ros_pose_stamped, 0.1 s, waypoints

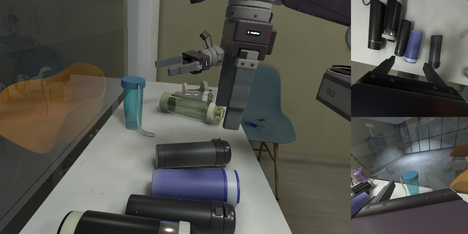R 604 -304 204, 85 49 -19, 50 -87 1, 97. L 458 101 227, 4 1 -100, 1 -100 -1, 91. Camera 538 484 371, 2 -92 -40, -100 -6 8
right_pose: {position: {x: 0.6041, y: -0.3041, z: 0.2036}, orientation: {x: -0.743, y: -0.202, z: -0.617, w: 0.162}}
right_gripper: {position: 0.0970}
left_pose: {position: {x: 0.4583, y: 0.1012, z: 0.2268}, orientation: {x: -1.000, y: -0.004, z: -0.018, w: 0.003}}
left_gripper: {position: 0.0910}

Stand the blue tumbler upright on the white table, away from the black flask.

right_pose: {position: {x: 0.6044, y: -0.3037, z: 0.2027}, orientation: {x: -0.745, y: -0.203, z: -0.614, w: 0.161}}
left_pose: {position: {x: 0.4676, y: 0.0882, z: 0.1633}, orientation: {x: -0.999, y: -0.008, z: -0.048, w: 0.000}}
